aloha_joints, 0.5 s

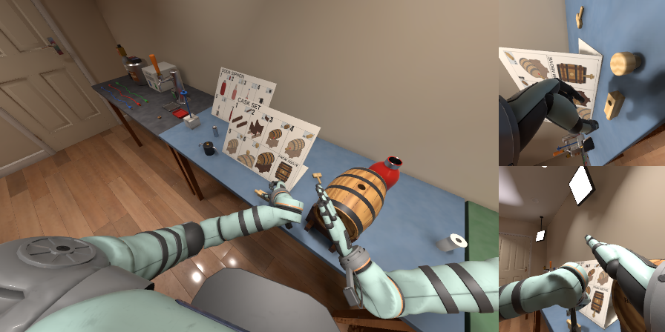R joints 70 57 -122 133 -54 -85 -159, 320 -47 219, 22 93 -29, 76 2 65, 25, tips 46 87 63, 22 121 81, 4 128 86. L joints 31 7 -50 93 6 -116 57, 472 80 73, 24 69 -69, -95 29 -4, 27, tips 13 -12 105, 13 -67 106, 5 -36 62. Torso joints 306. Base. Head 18 45. Camera 104 24 633, 62 22 -75, 31 -95 -2
[0.540, 0.128, -0.870, 1.631, 0.103, -2.017, 1.002, 0.33, 0.013, -0.012, 0.105, 0.013, -0.067, 0.106, 0.005, -0.036, 0.062, 1.228, 0.996, -2.128, 2.319, -0.948, -1.480, -2.777, 0.31, 0.046, 0.087, 0.063, 0.022, 0.121, 0.081, 0.004, 0.128, 0.086, 0.306, 0.000, 0.000, 0.000, 0.316, 0.784]

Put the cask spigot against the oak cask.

[0.562, 0.092, -0.900, 1.532, 0.067, -2.045, 0.995, 0.33, 0.013, -0.012, 0.105, 0.013, -0.067, 0.106, 0.005, -0.037, 0.063, 1.228, 0.996, -2.128, 2.318, -0.949, -1.479, -2.777, 0.31, 0.047, 0.087, 0.063, 0.022, 0.122, 0.080, 0.004, 0.128, 0.086, 0.306, 0.000, 0.000, 0.000, 0.316, 0.783]
